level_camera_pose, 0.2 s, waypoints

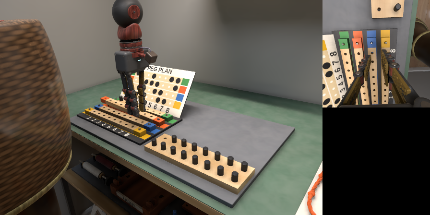R -92 295 708, 0 100 0, -67 0 -75, 26. Camera 386, -2 39 92, 100 6 0
R477574427500600500433500425026

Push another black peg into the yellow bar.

R487574405500600499433499426026
